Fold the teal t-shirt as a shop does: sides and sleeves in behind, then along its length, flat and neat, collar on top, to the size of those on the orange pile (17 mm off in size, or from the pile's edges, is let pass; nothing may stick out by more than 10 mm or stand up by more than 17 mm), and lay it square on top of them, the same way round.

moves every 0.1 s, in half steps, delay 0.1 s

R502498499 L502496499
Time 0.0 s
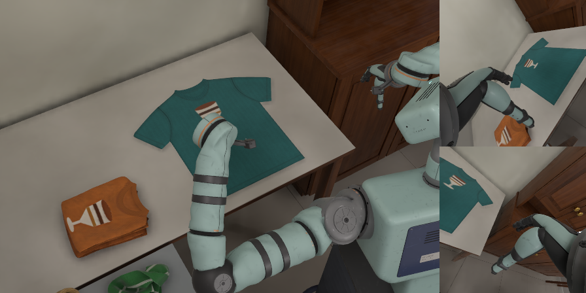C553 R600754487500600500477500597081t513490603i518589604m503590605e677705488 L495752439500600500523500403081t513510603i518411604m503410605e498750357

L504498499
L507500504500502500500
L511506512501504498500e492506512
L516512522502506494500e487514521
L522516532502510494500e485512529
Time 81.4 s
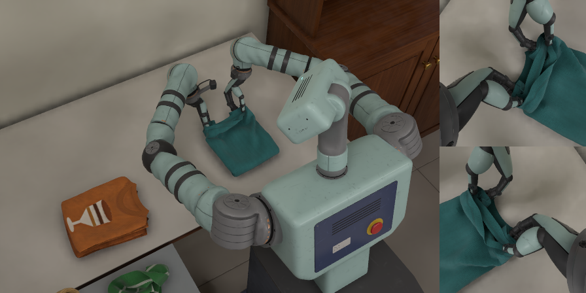C553 R517820529534573441434563540019t512524605i518555605m503555605e586776519 L491820513534573441501436423018t513476604i518445605m503446605e462775448

R496492507503500503500t500498500i500502500m500501500 L496492505506500502500t500502500i500499500m500498500
R495492511505500504500t500496500i500504500m500504500 L493492510505500504500t500504500i500496500m500495500
R493492515506500502500t500498500i500502500m500502500 L492492514505500504500t500502500i500498500m500498500
R490490518508500502500t500497500i500503500m500503500 L490490518505500504500t500504500i500496500m500496500
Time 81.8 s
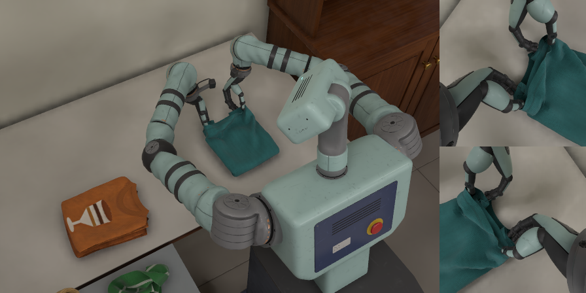C553 R515820532533575443433561541024t512521604i518558605m503558605e585775518 L489819516533575443502439421024t512479604i518443605m503442605e463774449

R488490517507500504500 L488490517507500504500t500502500i500498500m500498500
R491490516507500504500t500497500i500503500m500503500 L491490516507500504500t500503500i500497500m500497500
R492490514509500505500 L491490516507500504500
R494488513509500505500t501497500i500503500m500503500 L492488512509500505500t500503500i500497500m500497500
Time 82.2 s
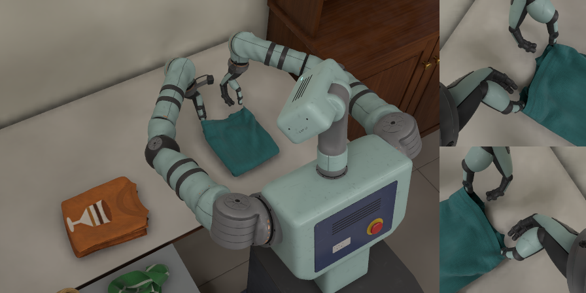C553 R512818537531580448431556545030t512518604i518561605m503561605e582774518 L487818521530579447504443418031t512482604i518439605m503439606e465772451

R495486509509500505500 L496488507509500505500
R497484503508500507500t500496500i500504500m500504500 L497484503509500505500t500504500i500496500m500496500
R500480500510500507500t500497500i500502500m500502500 L500480500511500505500t500503500i500498500m500498500
R502476501513502506500t500494500i500505500m500505500 L501478498512500508500t501506500i500495500m500495500
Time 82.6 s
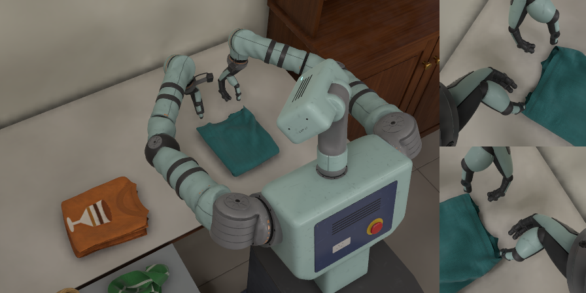C553 R511816538528583452429551548037t513515604i518564605m503564605e584773519 L485816523528583452506449414037t512485604i518436605m503435606e463771450

R502474501513500506500t500498500i500502500m500502500 L498476499512500508500t501502500i500498500m500499500
R501474498510500507500t500494500i500506500m500506500 L500474500513500506500t500506500i500494500m500495500
R501476498510500507500t500498500i500502500m500502500 L501474498511500505500t500502500i500498500m500498500
R501482496509500505500t500495500i500504500m501504500 L503480497509500505500t500505500i500496500m500495500
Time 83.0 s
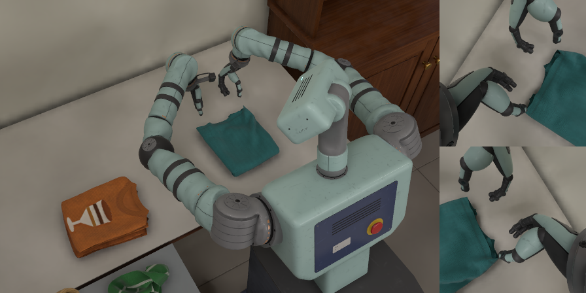C553 R511811539523589460426543553046t513510604i518569605m503569605e588772520 L485811523523589460509458410046t513490604i518431605m503432606e459770447

R502486499505500504500 L501486498505500504500
Rm500502500 L501492498
hold
hold
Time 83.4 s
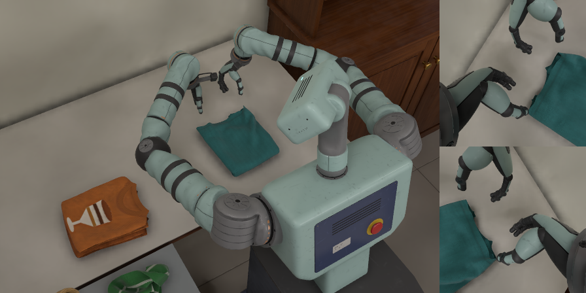C553 R511809539521591463426539554052t512507604i518572605m503572605e589771521 L485809523521591463509461409052t513493604i518429605m503428606e459769447

hold
R502498492504500501500t500499500i500501500m500501500 L504500495504500501500t500501500i500499500
R504502487507500504500t500498500i500503500m500503500 L507502490507500504500t500502500i500497500m500498500
R508506481509500505500 L511506484509500505500t500502500
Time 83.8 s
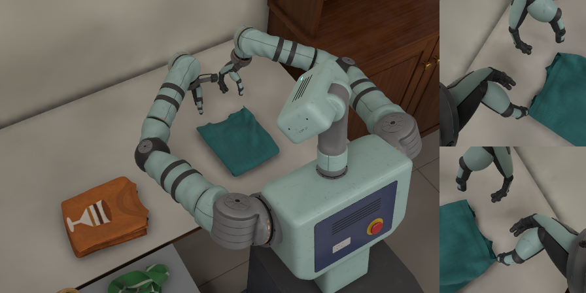C553 R511810538519592466425536555055t512506604i518573605m503573605e591772521 L486810522519592466510464407055t513494604i518427605m503427606e458770445

R511510478512500508500t500498500 L513510483513500506500t500502500
R512514474514500508500t500497500i500502500m500502500 L516514480514500508500t500503500i500498500m500498500
R512516472514500508500i500502500m500502500e526530497 L517516478514500508500i500498500m500498500
R510516474512500508500t500497500i500502500m500503500e521530494 L515518479512500508500t500503500i500497500m500497500
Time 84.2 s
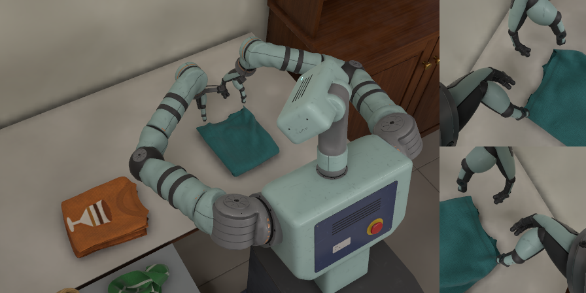C553 R513814533514596475423526558059t512503605i518575605m503575605e598777521 L489814519514596475512474404059t513497604i518425605m503425606e454774440

R509516478511500505500i500502500 L512518481511500505500
R507518483 L508516486
R505518489501500502500 L507516490502500501500
R502516492 L504518493
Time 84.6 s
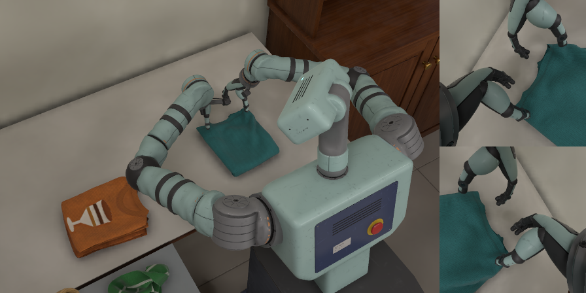C553 R514818530511597480422521560063t512502605i518577605m503577605e601781520 L490818516512597480513479403063t513498604i518423605m503423606e453778437

R504518495 L504520495
R504520495 L504518495
R504518495 L504518495
R504518495 L504518495
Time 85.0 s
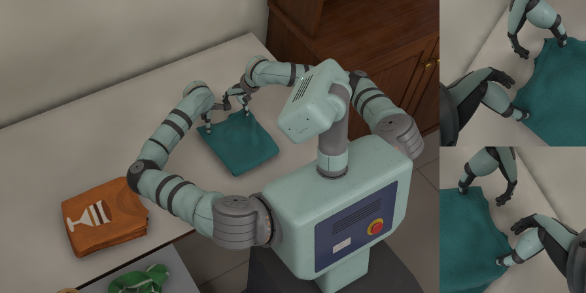C553 R515824529511597480422521559063t512502605i518577605m503577605e602784519 L491824516512597480512479403063t513498604i518423605m503423606e453780436

R503516497 L501514496
R501510498 L501508496
R501504498 L501506496
hold
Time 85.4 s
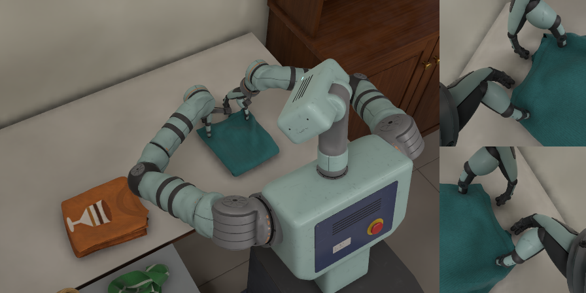C553 R515826529511597480422521560063t512501605i518577605m503577605e602786519 L491826515511597481512479403063t513498604i518423605m503423605e453782435

Lm501500500
R501500498
hold
Rt500502500i500498500m501498500 Lt500498500i500502500m500502500
R503500497499500498500t500505500i500497500 L503500497498500499500t500495500i500503500
R504498495t501510500i500494500m500496500 L504500495496500499500t501490500i500506500m500504500
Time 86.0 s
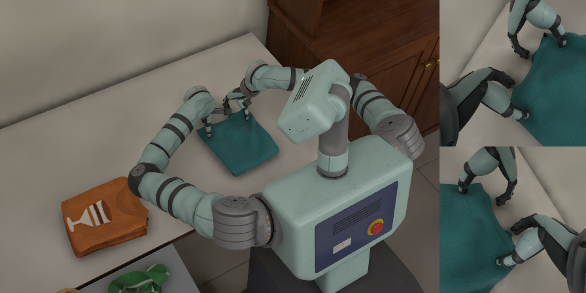C553 R515826529512597480423521560059t513504605i518575605m504576605e602786519 L491826515511597480512479403059t513496604i518425605m503424605e453782436

R504498495497500497500t501515500i499491500m500494500 L502500494t501484499i499509500m500506500
R504498495494500498500i499492500m500494500 L502500494496500499500i499508500m500506500
R504498495496500499500t499497500i500501500m500498501 L502498494495500496500t499503500i500499500m500502501
R504498495497500497500t499495500i500501500m500497501 L502498494495500496500t499506500i500499500m500502501
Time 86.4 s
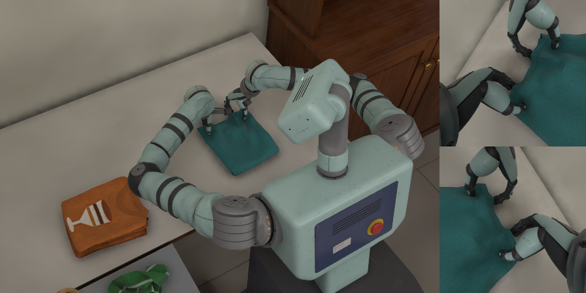C553 R516826528513597478423524559042t513515605i517568605m504571605e602786519 L492826514513597478512476404041t513485604i517432605m503430604e453782436

R504498495497500497500 L502498494496500499500
R504498495494500498500t500500499i500498500m500497500 L502500492494500498500t500501500i500502500m500503501
R505498497494500498500t500504500i500498500m500499500 L502500494495500496500t500496500m500501500
R505498497495500496500t501511499i500493500m500497500 L502500494495500496500t501489499i500506499m500502500
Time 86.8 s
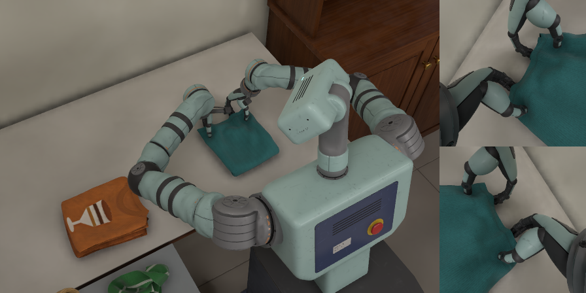C553 R516826527514596475423527558044t513511604i517568605m504568605e602785519 L492826514514596475512473404045t513489604i517432605m503432605e453781436

R504498495495500496500t501517497i500489498m500495499 L502500494495500496500t501483498i500510499m500504500
R504498495495500496500t501516497i500489498m500494499 L502498494493500496500t501483498i500511499m500505500
R503498497495500496500t501512497i500491498m500493499 L502498494493500496500t501487498i500509499m500506500
R503496497493500496500t500507499 L502498494492500498500t500491498i500507499m500506500
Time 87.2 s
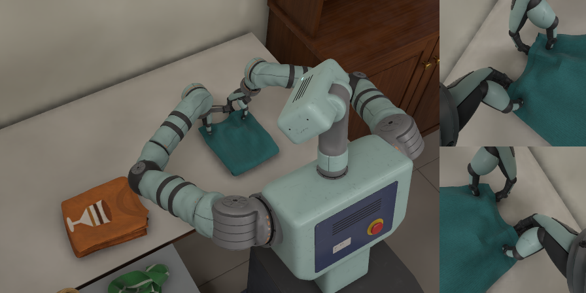C553 R517826527517594470424532557016t514530601i517556604m504561604e601784519 L492826512517594470511468406016t514470602i517444604m503439604e454781437

R504496495493500496500t500502500i500497500m500496500 L502498494493500496500t500497500m500505500
R504496495493500496500m500497500 L502496494493500496500t499500500i500502500
R502498494491500495500t499498501i500500501 L502496494491500495500t499504501i500499500m500501500
R501498496491500495500t499499501i500499500m500498500 L501498496491500495500t499507502i500497501m500501501
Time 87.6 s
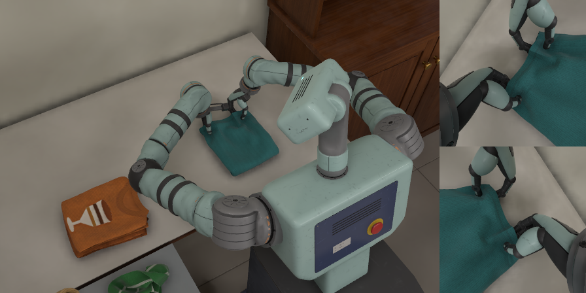C553 R517826526521591464425538554014t514530602i517554604m504557604e600784519 L492826511520591464509462408014t513471602i517446604m503442604e454780438

R503496497489500495500t500501500i500498500m500498500 L503498497489500495500t499509502i500496501m500500501
R504496495487500494500t500503500i500497500m500497500 L503496497488500492500t500505502i500499501m500501501
R503498497488500492500t501509498i500494499m500496500 L502498494488500492500t500498500
R503500497490500493500t501509497i500494498m500496499 L502500494487500494500t501491498i500504499m500501499
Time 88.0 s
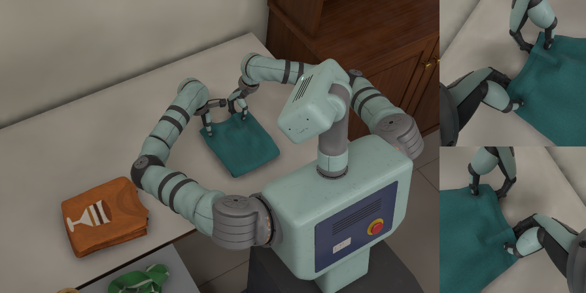C553 R518826525525587457427546551008t514532602i517551604m504555604e598782519 L493826511525587457507454411020t513476604i517444605m503444605e455779440

R503498497493500496500t500508497i500494498m500496499 L502500494t501489497i500505498m500502499
R504498495t500506498m500497499 L502500494t501491498i500505499
R503498497t500504499i500496499m500498500 Lt500493498i500504499m500502500
Rt500503499 Lt500493498i500504499m500502500
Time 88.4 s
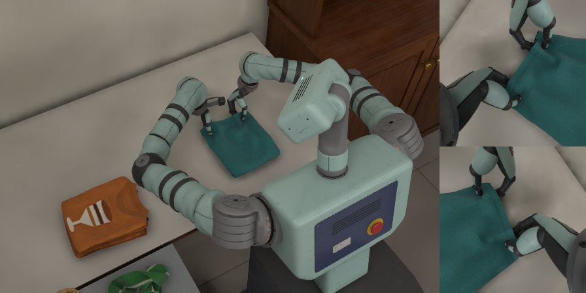C553 R519826525526585454428549549003t514535602i518550603m504552604e597782519 L493826510526585454507451413006t514466602i517449604m504446604e456779440

Rt500505499m500498500 Lt500493498i500505499m500503500
Rt500507498i500494499m500497500 Lt501493498i500505499
Rm500497499 L501498498t501493497i500506498m500503499
Rt501508497i499493498m500496499 Lt501492497i500507498m500503499
Rt501509497i499492498
hold
Rt501510496i500492497m500496499 Lt500496499i500504499m500501500
Ri500492497 Lt499500500i500501500m500500501
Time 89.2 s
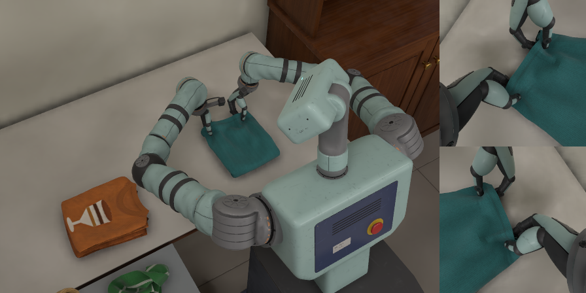C553 R519826525526585454428549550002t514535603i518549605m503549605e597782519 L493826510526585454507451413004t513466603i517450605m503449605e456779440

Rt501511496
Li499502500
Lt500498500
Ri499491497
Li500503499
Lt500497499m500501500
Rm500496498
Li500503499
R501494496 L501494496t500497499m500501499
R503490497 L501490496
R504484495502500501500 L504484495502500501500
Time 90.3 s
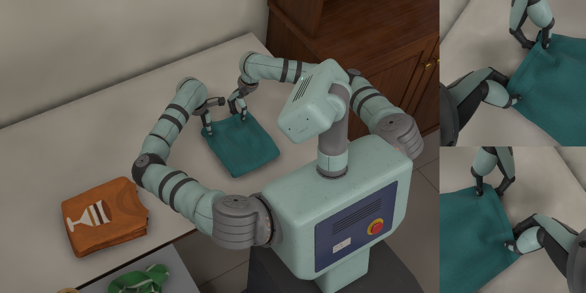C553 R519826525526585454428549550002t514534603i517549605m503549604e597782520 L493826510526585454507451413003t513465603i517450605m503450604e456779440

R504476493504500501500 L504476493504500501500m500501500
R504468493506500502500 L504468493504500501500
R505464491505500504500 L505462491506500502500
R505460491505500504500 L505460491505500504500
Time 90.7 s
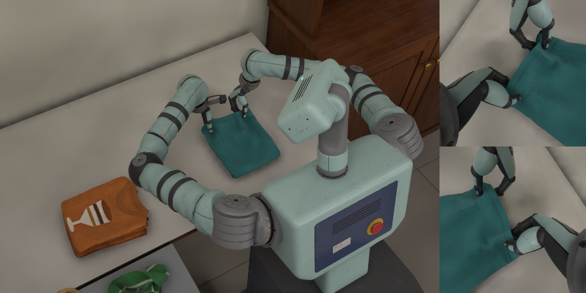C553 R519820523525587457427546551002t514534603i517549605m503549604e599779521 L494820509525587457507454411003t513465603i517450605m503450605e453776439

R507458492505500504500 L505458491505500504500
R507458490505500504500 L505458491505500504500
R505458491506500502500 L505460489505500504500
R505462491504500501500 L507462492506500502500
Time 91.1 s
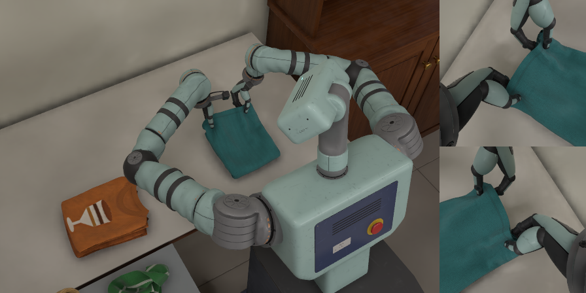C553 R520810522522589461426541553002t514535603i517549605m503549604e601774523 L495810507522590461509459409003t513465603i517450605m503450605e451771438

R505468491503500503500 L504466493504500501500
R504472495503500503500 L502474492501500502500
R503480497 L504480495502500501500
R501488496 L503486497502500501500
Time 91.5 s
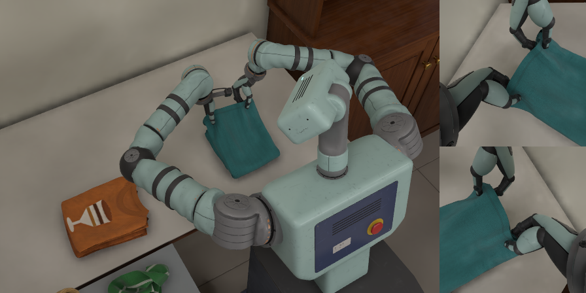C553 R521806521521590463426539554002t514535603i517549605m503549604e602771524 L495806506521590463509461409003t513465603i517450605m503450605e450767437

hold
hold
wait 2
R502496499502500501500
R502498499500500500500 L501500498
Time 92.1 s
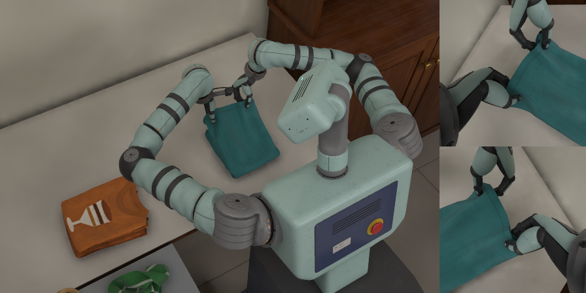C553 R521806521521590463426540554002t514535603i517549605m503549604e602770524 L495806506521591463509461408003t513465603i517450605m503450605e450767437

R503502497498500499500 L501504498498500499500
R501510496495500496500 L502508499495500496500
R502518499491500495500 L503516497492500493500
R502524499488500492500 L503524497488500492500
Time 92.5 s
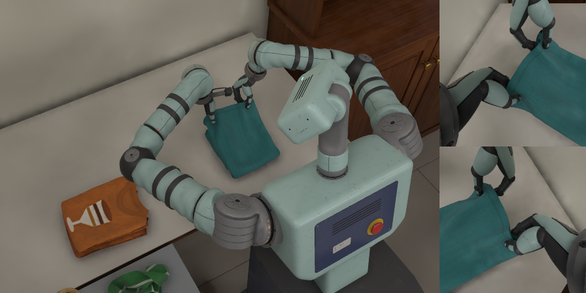C553 R521807521523589460426542553002t514535603i517549605m503549604e602772523 L495807506523589461509458410003t513465603i517450605m503450605e450768438

R503530497486500492500 L505530497486500492500
R505532497486500492500e485526493 L505532497484500491500
R505532497486500492500 L503532497484500491500
R503532497484500491500 L503532497486500492500
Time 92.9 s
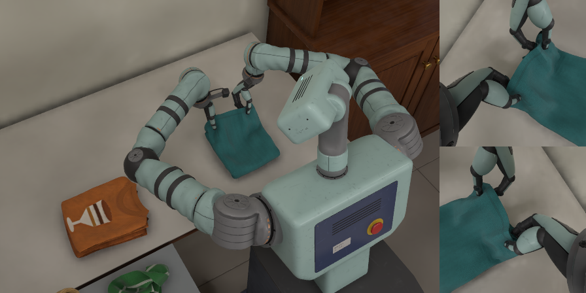C553 R522815520528582451430552548002t514534603i517549605m503549604e599776522 L496815505529582451505447415003t513466603i517450605m503450605e453772440

R505528497486500492500 L503528497487500494500
R504522495489500495500 L503522497489500495500
R503514497493500496500 L503514497493500496500
R502508499497500497500 L502508499497500497500
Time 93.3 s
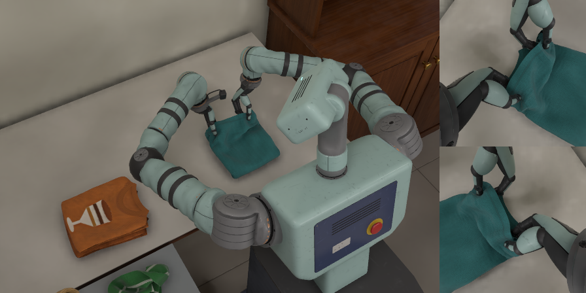C553 R523821520533575443433561542002t514534603i517549605m503549604e597778521 L497821505533575443502439421003t513466603i517450604m503450605e456775442

L501502498498500499500
Rt501511496 L501496498
R500494500500500500500t500506498i500495498m500498500 L500494500t500501500i500501500
Rt499495501i500502500m500503501 Lt499507501i500497500m500497500
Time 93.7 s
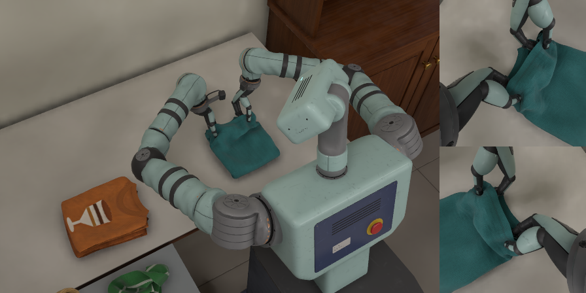C553 R523821520533574442433562541002t514534603i517549605m503549604e597778521 L497821505533574442502438422003t513466603i517450605m503450605e456775442

R500494500t499491501i501505500m500505501 L500494500t499509502i500496501m500496501
R499494502t499490501 L499494502t500509501i500495501m500495501
R498494501t500490500i500507500m500506500 L499494502t500508501i500495501m500495501
R498494501t500495500i500504500m500503500 L497492503t500504500i500497500m500497500
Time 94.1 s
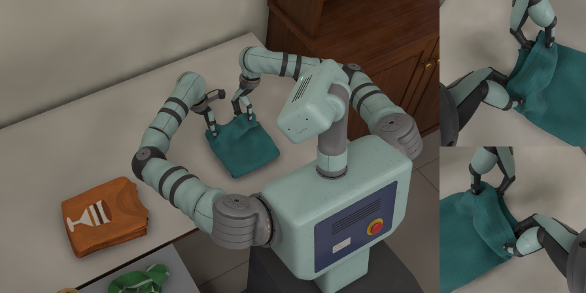C553 R522821521533574442433562541017t513524604i518554605m503554605e596778521 L497821506533574442502438422018t513476605i517445606m503445605e456775443

R498492506t500495500i500505500m500505500 L496492505t500505500i500496500m500496500
R495492511501500502500m500504500 L495492509502500501500t500503500i500498500m500498500
R491492516505500504500t500496500i500504500m500504500 L492492514505500504500t500504500i500496500m500496500
R490490520507500504500t500496500i500504500m500504500 L488492519507500504500
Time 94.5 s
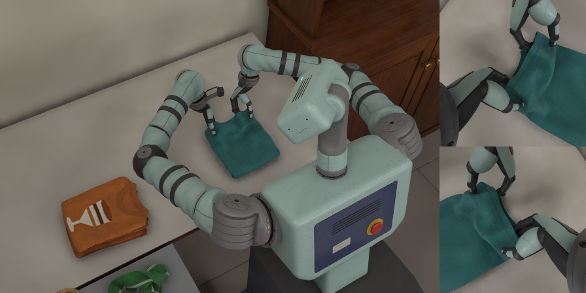C553 R521820523533575443433561542026t512520604i518559605m503559605e595777521 L495820508533575443502439421025t513480605i517442606m503442605e457774444

R487488521509500505500t500496500 L487490521507500504500t500504500i500496500m500496500
R488488519509500505500t500496500i500504500m500504500 L487488521509500505500m500498500
R490490518511500505500 L490488520511500505500t500504500i500496500m500497500
R491490516511500505500t500496500i500504500m500504500 L492490514513500506500
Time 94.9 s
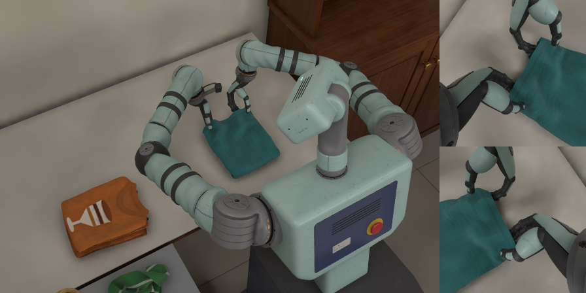C553 R518819528530580448431556545035t512516604i518563605m503563605e593776521 L492819513530580447504444417033t512483605i518438606m503438605e458773446

R495490511512500508500 L495490509512500508500t500504500i500496500m500496500
R497490503514500508500t500496500i500504500m500504500 L497490503512500508500i500498500
R501488496516500509500t500496500i500504500m500504500 L501488498516500509500t500505500i500495500m500495500
R504488493519500512500t500496500 L504490493521500513500t500503500i500498500m500497500e487512481
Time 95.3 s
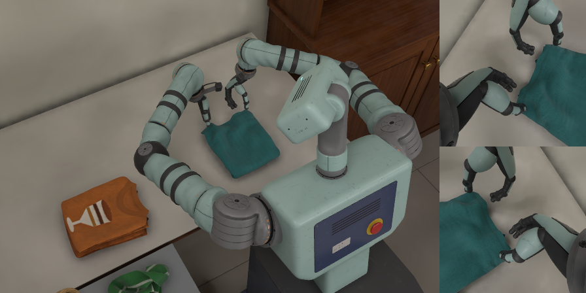C553 R516817530526586456428547550043t512512604i518567605m503568605e595776521 L491817516525586455507452412041t512487605i518434606m503434605e456772444

R505488489525500514500t501494500i500505500m500505500 L507490490525500514500t500507500i500493500m500493500
R504490487528500517500t501496500i500503500m500503500 L510488488527500514500t501503500i500497500m500497500
R504490487526500516500t500493500i500507500m500507500 L510490488526500516500t501508500i500493500m500493500
R505490489523500513500t500497500i500503500m500503500 L507492490525500514500t500503500i500497500m500497500
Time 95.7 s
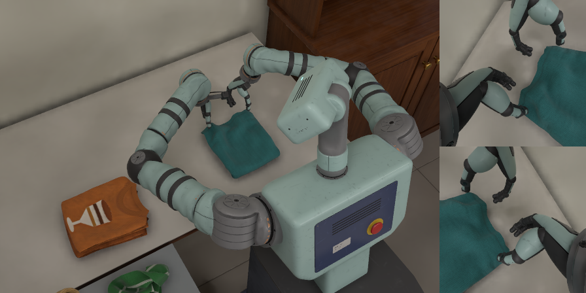C553 R517816529515595474423528558053t513506604i518572605m503572605e603778522 L492816514515595473511471405052t513493605i518428606m503428606e452775438

R503492490518500510500t500495500i500505500m500505500 L506492493518500510500t500506500i500495500m500494500
R502496492510500507500 L506494495511500505500
L503496497
Lm500499500
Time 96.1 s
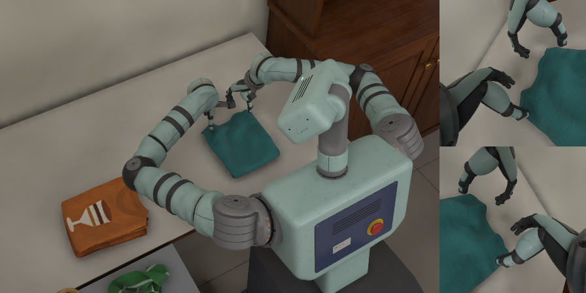C553 R517815528508598485422516560064t513501604i518578605m503578605e606779522 L493815514509598485513484402064t513499605i518423606m503422606e451776436

R501496498
hold
R501498496502500501500t500499500i500501500m501501500 L501498496502500501500t500501500i500499500
R504502495504500501500 L504502495503500503500
R506506493507500504500t500498500i500502500m500502500 L504506493505500504500t500502500i500498500m500498500
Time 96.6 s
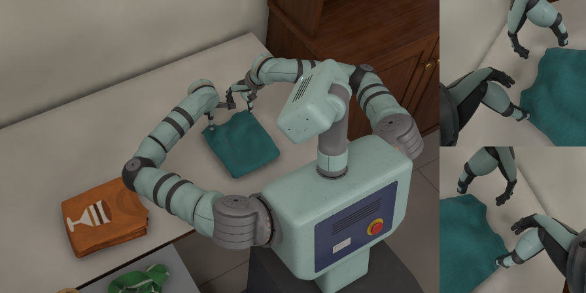C553 R517815527508599486422515560065t513500604i518578605m503578605e606780522 L493815514509599486513485402066t513500605i518422606m503422606e450776435

R507512492509500505500 L507512492509500505500
R505514489509500505500t500498500i500502500m500502500 L507516490510500507500t500502500i500498500
R505516489509500505500 L507516490509500505500
R505516491 L507516492506500502500
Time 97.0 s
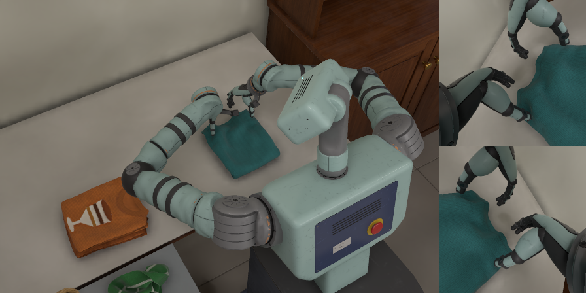C553 R518819526504600493421508561070t513498604i518581605m504581605e609783521 L494819512504600493513492401070t513502605i518420606m503420606e450780433

R504516495502500501500 L504516495
R503518497 L503518497
R501518498 L503518497
R501518496 L501518496
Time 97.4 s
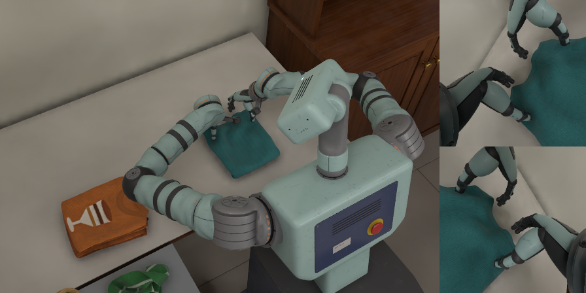C553 R519823525504600494421507561071t513498604i518581605m504581605e609786519 L495823512504600494513493401071t513503605i518419606m503420606e450782432

R501518496 L501516498
R501514498 L501514498
R501508498 L501508498
R502504499 L502504499
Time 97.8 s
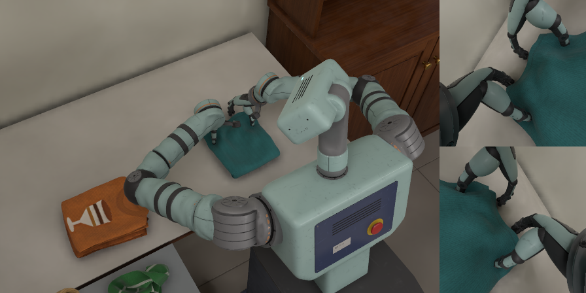C553 R519827525504600493421507561071t512497604i518581605m504581605e610788519 L495827511504600494514494401071t512503605i518419606m503420605e451784431

R502502499 Lt500499500m500499500
hold
L501502498m501499500
Rt501501501
hold
Lt501499500
